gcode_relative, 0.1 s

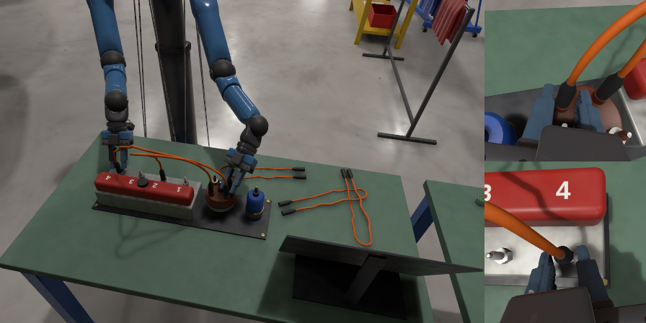R 676 69 112, 54 9 -84, 17 -99 0, 27. L 723 477 143, 75 -27 -61, -34 -94 -1, 26. Base. Camera 1397 622 930, -71 -11 -70, -19 98 3

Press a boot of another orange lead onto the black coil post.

T1 G91 G1 X-4.1 Y-0.3 Z5.2
T2 G91 G1 X-6.4 Y1.8 Z4.4
